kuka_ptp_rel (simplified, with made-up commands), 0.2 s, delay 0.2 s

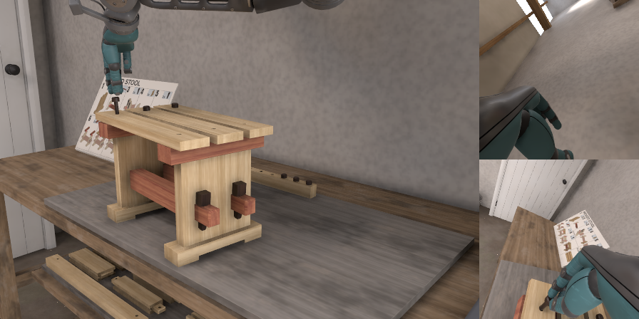R joints -22 15 -79 111 -53 -74 65, 88 88 310, 3 0 -100, 95 31 3, 0, tips 15 38 125, 24 51 126, 7 51 125, -10 40 66. L joints 120 14 -95 110 -33 -27 84, 391 -264 987, 69 -72 0, 64 61 -47, 22, tips 16 -21 124, 15 -72 125, 7 -43 74, -10 -40 66. Torso joints 726. Base. Camera -875 -135 422, 96 -4 -27, -4 -100 0

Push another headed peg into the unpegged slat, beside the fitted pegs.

R: PTP_REL {A1 0.13, A2 -0.15, A3 0.15, A4 -0.75, A5 0.04, A6 0.46, A7 0.39}
R: GRIP(0.3)
R: SET_thumb({thumb_x 1.1, thumb_y 9.2, thumb_z -3.6})
R: SET_index({index_x -0.9, index_y -5.3, index_z -1.9})
R: SET_middle({middle_x -1.0, middle_y -4.6, middle_z -2.9})
R: SET_ring({ring_x 0.2, ring_y -0.2, ring_z -2.7})
